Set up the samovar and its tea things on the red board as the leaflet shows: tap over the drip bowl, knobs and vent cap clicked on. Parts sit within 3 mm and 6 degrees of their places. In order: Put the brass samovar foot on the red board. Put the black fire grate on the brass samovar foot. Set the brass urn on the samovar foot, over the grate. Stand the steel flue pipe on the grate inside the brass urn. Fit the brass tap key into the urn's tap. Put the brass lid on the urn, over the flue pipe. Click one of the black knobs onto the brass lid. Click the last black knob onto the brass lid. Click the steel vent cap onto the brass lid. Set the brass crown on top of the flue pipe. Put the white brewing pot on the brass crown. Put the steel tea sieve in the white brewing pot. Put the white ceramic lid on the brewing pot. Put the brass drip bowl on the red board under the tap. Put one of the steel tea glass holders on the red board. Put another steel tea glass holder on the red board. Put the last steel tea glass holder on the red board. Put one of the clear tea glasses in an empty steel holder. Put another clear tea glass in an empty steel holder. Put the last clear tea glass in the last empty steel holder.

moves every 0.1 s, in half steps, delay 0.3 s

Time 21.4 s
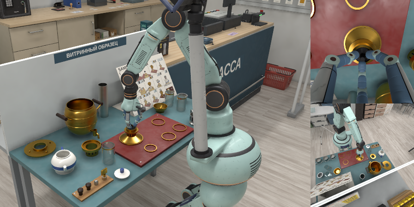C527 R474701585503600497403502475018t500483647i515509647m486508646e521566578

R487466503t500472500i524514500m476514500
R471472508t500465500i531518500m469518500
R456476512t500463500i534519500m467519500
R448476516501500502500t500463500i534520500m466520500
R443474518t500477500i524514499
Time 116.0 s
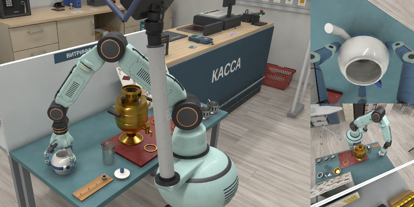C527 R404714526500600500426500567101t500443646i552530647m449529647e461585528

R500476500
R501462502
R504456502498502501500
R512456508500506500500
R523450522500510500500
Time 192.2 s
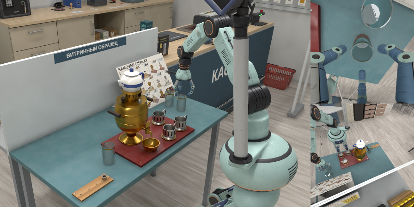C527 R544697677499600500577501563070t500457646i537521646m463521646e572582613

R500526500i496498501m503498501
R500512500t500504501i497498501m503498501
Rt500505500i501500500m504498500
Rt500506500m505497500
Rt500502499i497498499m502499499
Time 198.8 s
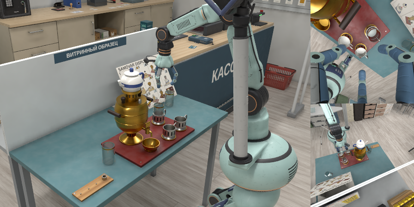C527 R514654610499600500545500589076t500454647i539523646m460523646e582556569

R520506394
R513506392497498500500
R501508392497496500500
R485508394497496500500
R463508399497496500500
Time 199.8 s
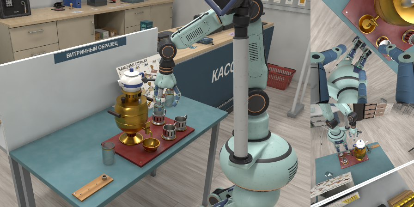C527 R508657555500600501539499592076t500454647i539523646m460523646e585554561

R391506472
R389508476498498501500
R388512479498498501500
R391518479500496503500
R397536480
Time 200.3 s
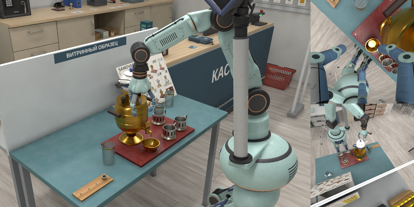C527 R479659545501600500537500593076t500454647i539523646m460523646e559564557

R409558483500498503500
R434582488
R457600494
R478602498
R490598500
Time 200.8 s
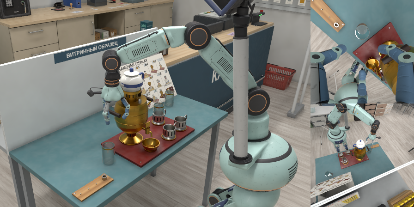C527 R455671540500600500535500594076t500454647i539523646m460523646e537582552

R498576501
R500550500
R500524500
R500508500500498500500
hold
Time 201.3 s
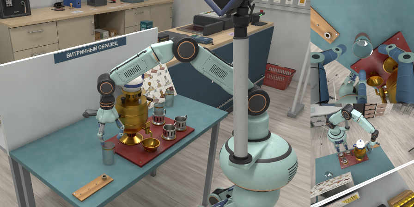C527 R452693540500600500535500594076t500454647i539523646m460523646e529592551

R500500500500500500500
R500502500t500504500i497498500m504498500
R500514500i495497500m505497500
R498528501500502500500t500504500i497498500m503498500
R498540501t500505499i494497499m506497499
R500544500t500505500i496498500m504498500
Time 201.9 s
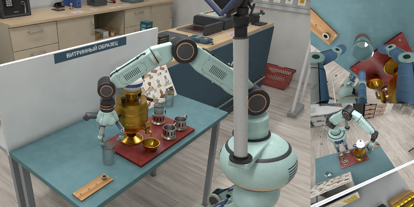C527 R452695540500600500534500594072t500456647i538522646m462522646e529593551

R500536500t500505500i496498500m504498500
R501526502t500504501i497498501m503498501
R500512500t500505500i496498500m504498500
Rt500505500i496498500m504498500
Rt500502500i499499500m501499500
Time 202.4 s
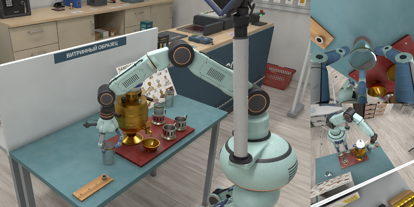C527 R451705540500600500535500594058t500463646i532519646m468519646e526597551

Rt500506498i493495498m507495498
Rt500511496i486491495m514491495
Rt500514495i482489493m518489493
R500498500i483490494m517490494
R500484500
R500464500
R500438500
R503418500
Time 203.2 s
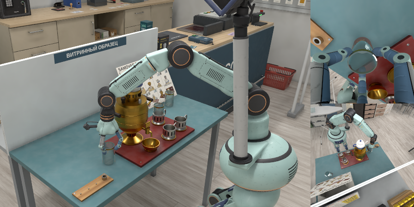C527 R451705540500600500535500594052t500466646i529517646m471517646e526597551

R503406500
R507408499
R527422499500498500500
R550438498500496500500
R570464498499494498500
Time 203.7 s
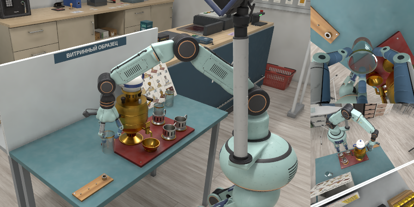C527 R452685540499600500535500594052t500466646i529517646m471517646e533587551

R584486496500494497500
R593500495502494499500
R599506495500494500500
R605508503499492498500
R603508510500492497500
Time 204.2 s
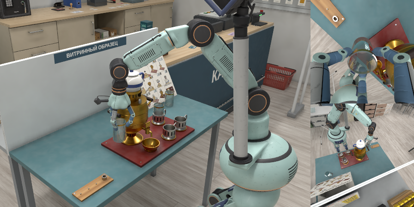C527 R469674539499600500531500595052t500466646i529517646m471517646e549571553

R599510521500492497500
R593510536500492497500
R586508556500490500500
R575508571500490500500
R561508582500492497500
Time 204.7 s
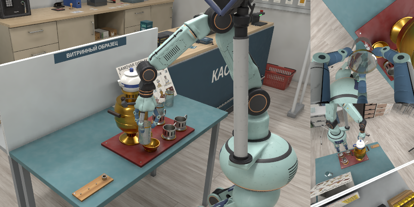C527 R497677542499600500523500597052t500466646i529517646m471517646e567560557

R547510591500492497500
R535508595502492499500
R529508600502492499500
R526508600502494499500
R522506595502494499500
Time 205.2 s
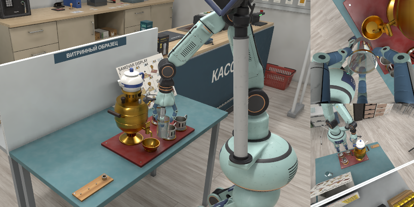C527 R515679563499600499515501599052t500466646i529518646m471517646e579556563

R520506579503494500500
R515508560504496499500
R509514537
R502520519502498499500
R499514508
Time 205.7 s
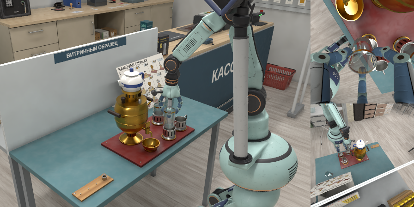C527 R522681588499600499509501600052t500466646i529518646m471517646e579556568

R500504503
hold
hold
R498510501
R498520501i484489494m517492494
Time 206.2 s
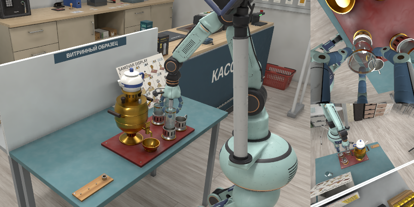C527 R522685592500600500508500600052t500466646i529518646m471517646e577557569

R498524501
R500524500
R500530500
R500534500
R500532500
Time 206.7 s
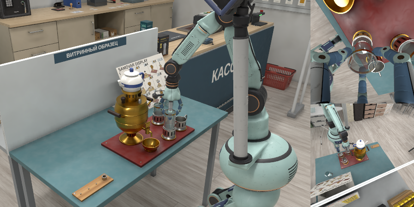C527 R522689592500600500508500600052t500466646i530517646m471518646e573559571

R500524500
R502512499
hold
hold
Rm516490494
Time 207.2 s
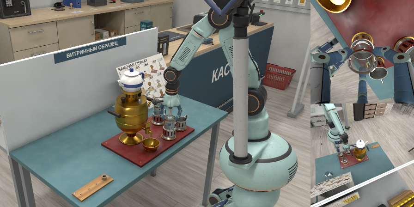C527 R522697592500600500508500600052t500466646i530517646m471518646e568562574

R500500500t500509498i487492496m512492496
Rt500503499i496497499m504498499
R500500500t500499500i501500500m499501500
Rt500497500i503502500m498502500
Rt500496500i504502500m497502500
hold
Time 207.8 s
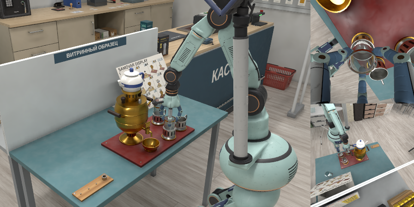C527 R522697592500600500508500600054t500465646i531518646m470518646e568562574

Rm498501500
Rt500499500m498501500
R500496500t500496500i503502500m496502500
R500478500
R500460500
R500452500m498500500
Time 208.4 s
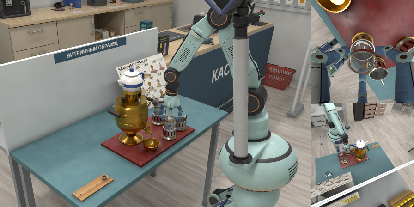C527 R522697592500600500508500600063t500461646i534520646m466520646e568562573

R500454503t500496500i503502500m496501500
R500470516
R501486533
R502496557
R503500580
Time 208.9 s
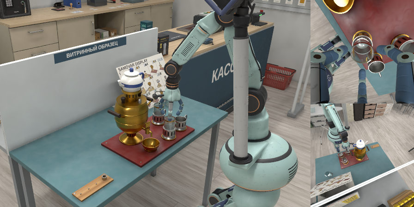C527 R522686592500600500508500600072t500456646i538522646m462522646e576558570

R502500596
R502500601
R505500606
R504500604
R503500606
